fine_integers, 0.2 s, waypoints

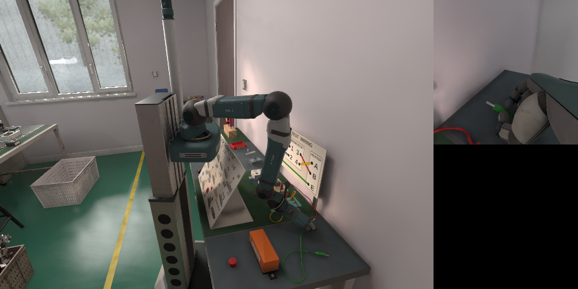R 536 -163 824, 61 28 -74, 43 -90 2, 0, tips 19 37 106, 19 57 107, 6 45 64. Base. Camera 234 -839 1491, -10 91 -40, 100 9 -4
53594,-16339,82402,-27305,-6297,-10662,0,1852,3667,10566,1871,5692,10712,650,4472,6354,0,0,0

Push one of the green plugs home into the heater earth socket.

50642,-15749,86546,-28252,-11855,-6229,45,1841,4052,10387,1956,5296,10501,651,4559,6295,10,0,-2
